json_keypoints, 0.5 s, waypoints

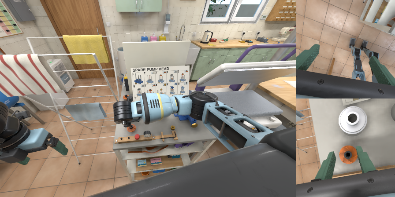R 469 -6 89, 46 -7 -88, -15 -99 0, 46. L 321 296 180, 0 0 -100, 0 -100 0, 110. Base. Head -14 41. Camera 102 -21 565, 73 -19 -66, -25 -97 0
{"right": {"points": [413.7, 2.3, 194.9, 474.2, 26.3, 88.8, 464.6, -39.0, 89.2]}, "left": {"points": [320.7, 295.6, 300.3, 320.7, 230.6, 180.3, 320.7, 360.6, 180.3]}, "base": [0.0, 0.0, 0.000], "head": [-0.249, 0.719]}

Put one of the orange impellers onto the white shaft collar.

{"right": {"points": [411.9, 0.4, 180.5, 471.0, 23.3, 74.5, 465.2, -34.4, 74.7]}, "left": {"points": [320.8, 295.6, 300.2, 320.7, 230.6, 180.2, 320.7, 360.6, 180.3]}, "base": [0.0, -0.2, 0.000]}
